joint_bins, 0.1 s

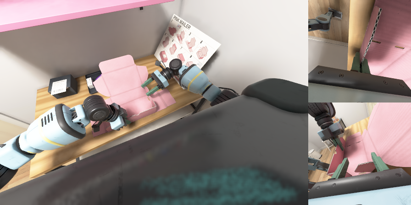R joints 59 29 -35 69 109 -81 105, 529 -134 877, -10 92 -38, 99 5 -16, 68. L joints 77 28 -81 109 64 -72 -10, 402 15 831, 2 -35 -94, 100 5 0, 3. Torso joints 455. Base. Camera 147 -26 1357, 50 -21 -84, -38 -92 0

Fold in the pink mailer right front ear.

122 132 129 139 128 131 131 158 128 128 128 128 128 128 128 8 128 128 128 128
